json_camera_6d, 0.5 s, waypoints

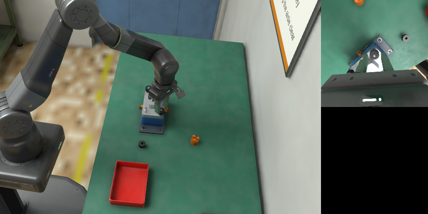R 3 1 1413, -6 66 75, -67 52 -52, 35. Base. Camera 1175, 6 -66 -75
{"arm": {"position": [0.003, 0.001, 1.413], "rotation": [0.736, 0.537, -0.411, -0.673, 0.524, -0.521], "gripper": 0.035}, "base": [0.000, 0.000, 0.000]}

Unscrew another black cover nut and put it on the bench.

{"arm": {"position": [0.002, 0.007, 1.420], "rotation": [-0.255, 0.713, -0.653, -0.965, -0.232, 0.123], "gripper": 0.035}, "base": [0.000, 0.000, 0.000]}
